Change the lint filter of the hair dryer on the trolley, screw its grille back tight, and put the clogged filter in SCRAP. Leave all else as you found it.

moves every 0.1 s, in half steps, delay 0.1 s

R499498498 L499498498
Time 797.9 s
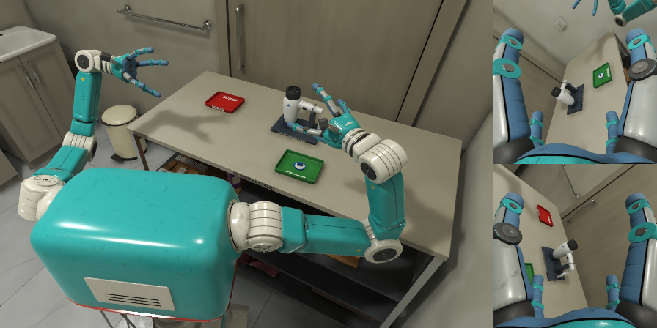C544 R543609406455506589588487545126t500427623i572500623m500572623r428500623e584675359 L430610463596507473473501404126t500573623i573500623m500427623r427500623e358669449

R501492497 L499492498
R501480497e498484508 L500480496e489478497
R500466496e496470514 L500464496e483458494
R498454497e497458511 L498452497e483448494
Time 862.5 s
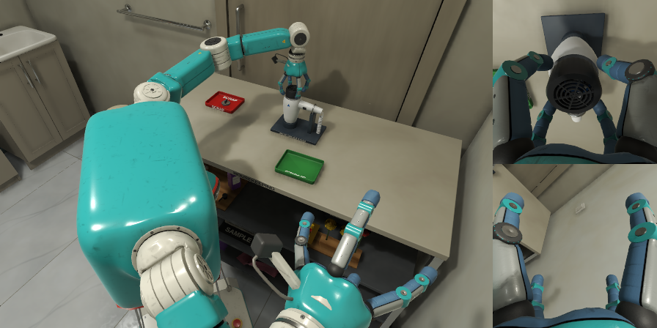C544 R535582297562506578578487439126t500427623i572500623m500572623r428500623e513649244 L545655514501600500469500595067t500540623i540500623m500460623r460500623e474614506

L498498501500398500500
L498498501498398501500
L497496499499398498500
L499496498499426498500
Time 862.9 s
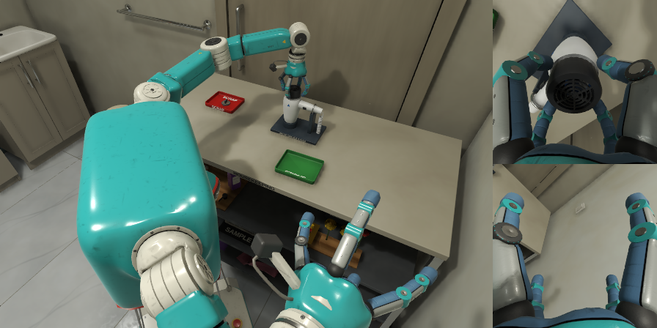C544 R535582297562506578578487439126t500427623i572500623m500572623r428500623e513649244 L545655514500600500411500546067t500540623i540500623m500460623r460500623e474614505

L498498501500466500500
hold
hold
L499496498t500499500i499500500m500501500r501500500
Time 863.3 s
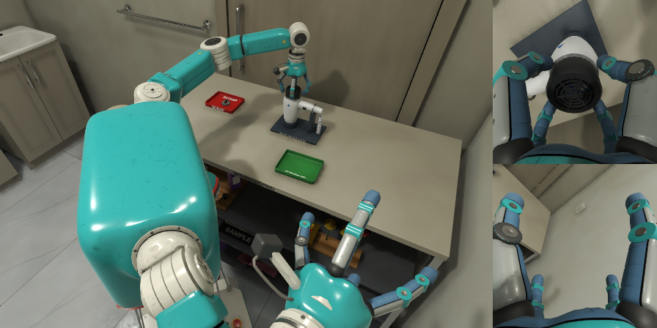C544 R535582297562506578578487439126t500427623i572500623m500572623r428500623e513649244 L545655514501600500403501523067t500540623i540500623m500460623r460500623e474614506

Lt500491500i491500500m500509500r509500500
Lt500488500i488500500m500512500r512500500
Lt500496500i497500500m500503500r503500500
Lt500492497i487500496m500512496r512500496
Lt500482493i473500489m500525490r525500490
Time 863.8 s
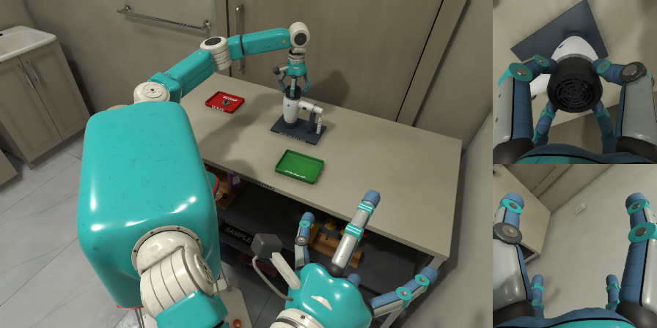C544 R535582297562506578578487439126t500427623i572500623m500572623r428500623e513649244 L545655514501600500403501523054t500534624i534500624m500466624r466500624e474614505

Lt500474488i463500481m500536482r536500482
L498496501500528500500m500534483r534500483
L498496501500574500500i465500482
L498496501500600500500
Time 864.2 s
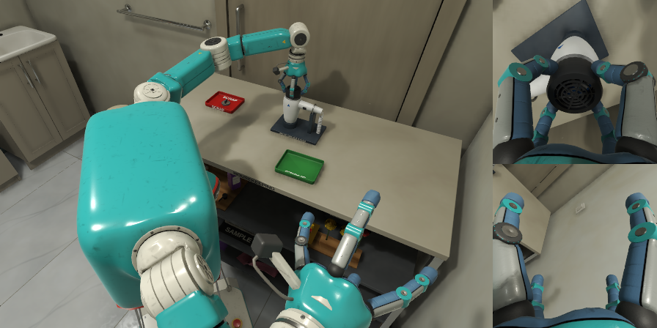C544 R535582297562506578578487439126t500427623i572500623m500572623r428500623e513649244 L545655514501600500405500531051t500532622i533500623m500468622r468500622e474614506

L498496501500608500500
L497496499502610499500
L497496499502608499500
L498496501500608500500
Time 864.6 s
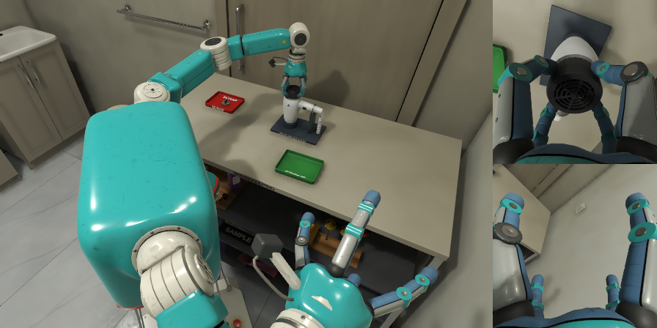C544 R535582297562506578578487439126t500427623i572500623m500572623r428500623e513649244 L545655514501600500455500589051t500532622i533500622m500468622r468500622e474614506

L498496501501610502500
L498496501502610499500
L498496501502608499500
L498496501502608499500
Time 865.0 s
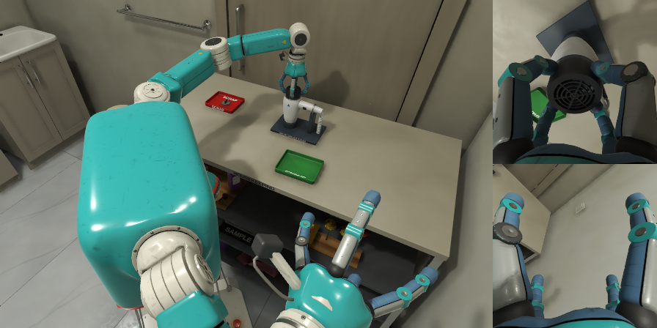C544 R535582297562506578578487439126t500427623i572500623m500572623r428500623e513649244 L545656514501600500535500594051t500532622i533500622m500468622r468500622e474614506

L498496501502610499500
L498496501502610499500
L498496501502608499500
L498496501500608500500
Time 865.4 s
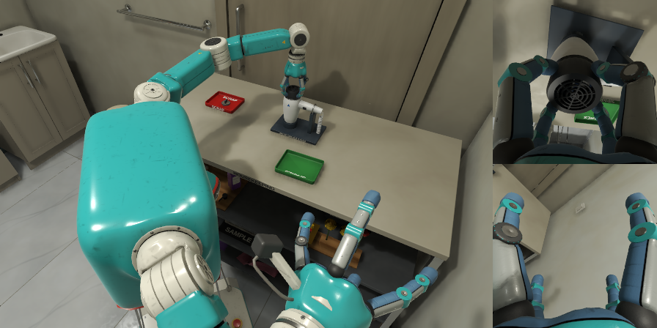C544 R535582297562506578578487439126t500427623i572500623m500572623r428500623e513649244 L545656514501600500592499538051t500532622i532500622m500468622r468500622e474615506

L498496501500610500500
L498496501502610499500
L498496501502610499500
L498496501502608499500
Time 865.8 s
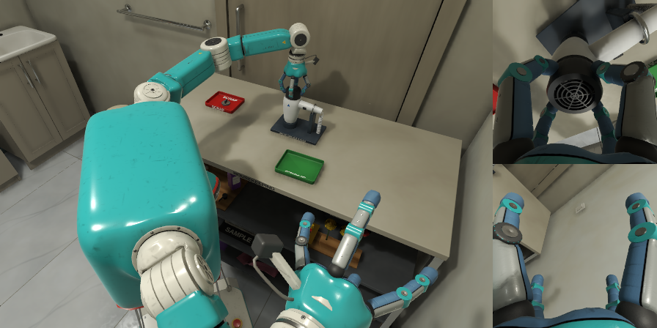C544 R535582297562506578578487439126t500427623i572500623m500572623r428500623e513649244 L545656514500600500591500458051t500532622i532500622m500468622r468500622e474615506

L498496501502608499500
L498496501500610500500
L498496501500610500500
L498496501500608500500
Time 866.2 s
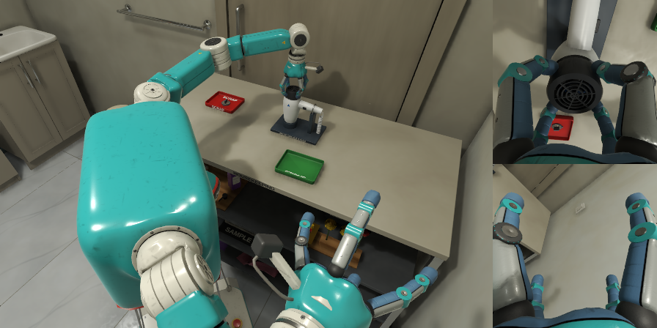C544 R535582297562506578578487439126t500427623i572500623m500572623r428500623e513649244 L545656514500600500531500405051t500532622i533500622m500468622r468500622e474615506

L498496501500608500500
L500496500500610500500
L500496500499610498500
L498496501499610498500
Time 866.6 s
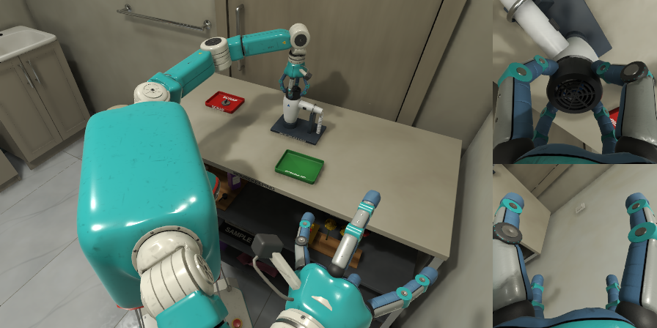C544 R535582297562506578578487439126t500427623i572500623m500572623r428500623e513649244 L545656514500600500451500413051t500532622i533500622m500468622r468500622e474615505

L500496500502608499500
L500496500502580499500
L500496500500536500500
hold
